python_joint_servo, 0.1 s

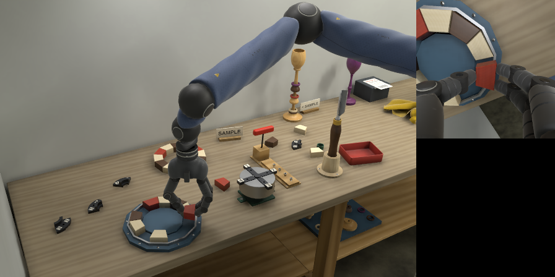R joints 106 -3 -114 74 -70 23 -34, 823 194 893, -1 0 -100, -93 -37 1, 29, tips 0 -26 176, 15 25 178, -15 25 178. Torso joints 622. Base. Camera 359 1131 1717, 34 -80 -49, -92 -39 0
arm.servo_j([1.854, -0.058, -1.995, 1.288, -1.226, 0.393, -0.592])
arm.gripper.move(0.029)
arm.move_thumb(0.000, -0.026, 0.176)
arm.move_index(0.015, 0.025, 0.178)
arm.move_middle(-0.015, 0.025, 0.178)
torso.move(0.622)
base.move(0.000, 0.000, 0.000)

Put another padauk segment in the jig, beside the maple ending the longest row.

arm.servo_j([1.843, -0.061, -2.000, 1.282, -1.221, 0.387, -0.593])
arm.gripper.move(0.014)
arm.move_thumb(0.000, -0.019, 0.174)
arm.move_index(0.015, 0.020, 0.177)
arm.move_middle(-0.015, 0.020, 0.176)
